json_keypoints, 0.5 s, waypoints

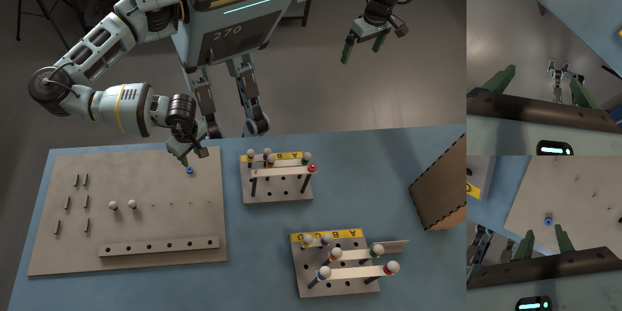R 368 -296 91, -1 1 -100, 41 -91 -1, 42. L 331 300 229, 0 0 -100, 0 -100 0, 110. Base. Camera 881 -406 923, -47 23 -85, 44 90 0
{"right": {"points": [368.2, -297.1, 211.4, 355.0, -267.8, 91.7, 380.1, -324.3, 91.1]}, "left": {"points": [331.2, 299.8, 348.9, 331.4, 234.6, 229.0, 331.3, 364.6, 228.8]}, "base": [0.0, 0.0, 0.000]}

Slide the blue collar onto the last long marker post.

{"right": {"points": [363.6, -310.3, 142.8, 350.3, -281.0, 23.2, 375.4, -337.5, 22.5]}, "left": {"points": [331.5, 299.9, 348.8, 331.6, 234.7, 228.9, 331.6, 364.7, 228.7]}, "base": [0.0, 0.2, 0.000]}
